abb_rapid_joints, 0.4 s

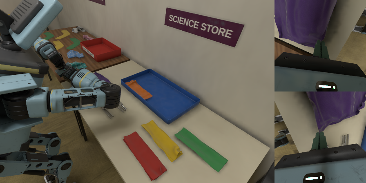R joints 108 23 -95 129 55 -90 16, 392 -30 52, 35 10 -93, 94 0 35, 2. L joints 121 61 -111 142 56 -69 -4, 393 216 51, 33 -11 -94, -94 1 -33, 2. Torso joints 373. Base. Camera 105 -842 714, 53 58 -62, 75 -66 2
T_ROB_R: MoveAbsJ [107.9,22.6,-95.0,129.0,54.5,-89.8,16.1], vmax, fine, tool0;
T_ROB_R: g_MoveTo 1.9;
T_ROB_L: MoveAbsJ [121.5,61.5,-110.6,142.0,56.1,-69.4,-4.3], vmax, fine, tool0;
T_ROB_L: g_MoveTo 2.0;
Set_torso [372.5];
Set_base [0.0,0.0,0.0];

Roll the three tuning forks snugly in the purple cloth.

T_ROB_R: MoveAbsJ [106.0,21.1,-94.4,125.7,60.0,-89.4,14.8], vmax, fine, tool0;
T_ROB_R: g_MoveTo 2.9;
T_ROB_L: MoveAbsJ [120.7,59.8,-111.3,140.1,61.6,-71.1,-5.8], vmax, fine, tool0;
T_ROB_L: g_MoveTo 2.9;
